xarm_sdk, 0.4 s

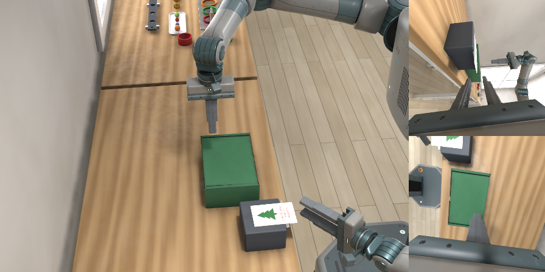R 649 -28 182, 0 0 -100, 100 -1 0, 0. L 414 212 75, 66 -75 -5, 9 1 100, 34. Base. Camera 691 1302 1227, -1 -78 -63, -100 5 -5
right.set_servo_cartesian([649.2, -28.1, 181.7, -179.9, 0.0, 89.6])
right.set_gripper_position(0)
left.set_servo_cartesian([414.4, 212.1, 75.4, 92.8, 4.1, 41.7])
left.set_gripper_position(227)
base.move(0.0, 0.0, 0.0)

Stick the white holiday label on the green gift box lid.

right.set_servo_cartesian([649.1, -28.2, 200.5, -180.0, 0.1, 89.6])
right.set_gripper_position(2)
left.set_servo_cartesian([440.3, 213.0, 77.2, 93.2, 3.8, 42.2])
base.move(0.2, 0.0, 0.0)
